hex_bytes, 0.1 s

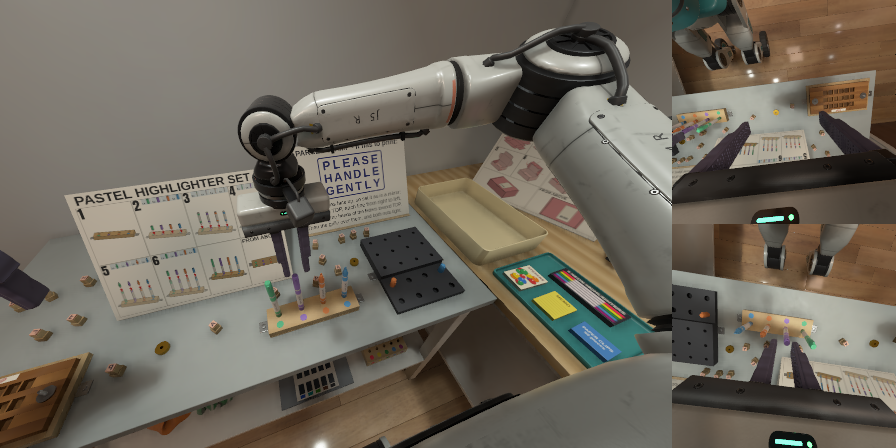R -78 352 268, 0 100 0, -95 -1 -31, 26. L -398 219 107, 0 100 0, -94 0 -33, 128. Base. Head -19 42. Camera 1312, 0 67 74, 100 0 0

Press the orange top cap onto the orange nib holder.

80571377E800800800CBA800800800800800800000800800800800800
